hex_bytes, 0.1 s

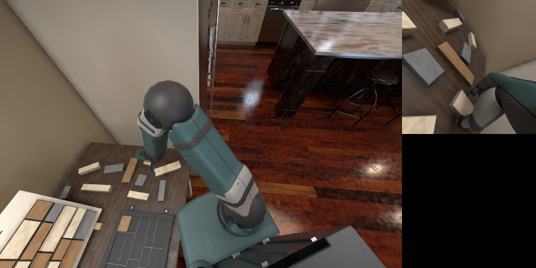R -283 736 382, 7 96 26, -97 0 26, 25, tips 15 19 125, 15 74 126, 6 44 74. Base. Camera 1573, 0 80 60, 100 0 0

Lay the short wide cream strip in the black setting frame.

800800800800800800E7F80080080080C7DE7F5800800800800800800
